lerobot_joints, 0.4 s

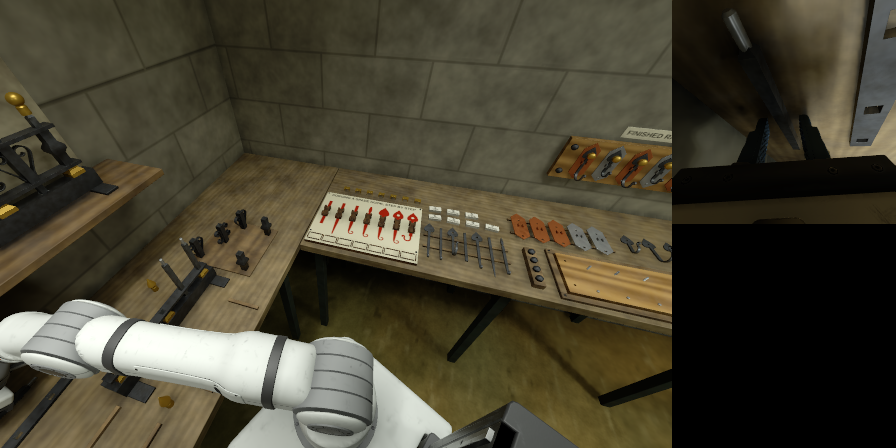R joints -35 77 44 43 48 80, 651 551 19, -5 58 -81, -95 -27 -13, 34. Torso joints 539. Base. Camera -21 89 774, 48 -53 -70, -74 -67 0
{"j1.pos": -35.0, "j2.pos": 77.4, "j3.pos": 43.7, "j4.pos": 42.9, "j5.pos": 47.9, "j6.pos": 80.4, "grip.pos": 31, "t1.pos": 538.8, "forward.pos": 0.0, "left.pos": 0.0, "turn_left.pos": 0.0}

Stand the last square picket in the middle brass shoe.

{"j1.pos": -34.9, "j2.pos": 77.6, "j3.pos": 43.4, "j4.pos": 42.8, "j5.pos": 48.1, "j6.pos": 80.5, "grip.pos": 0, "t1.pos": 538.8, "forward.pos": -0.2, "left.pos": 0.0, "turn_left.pos": 0.0}
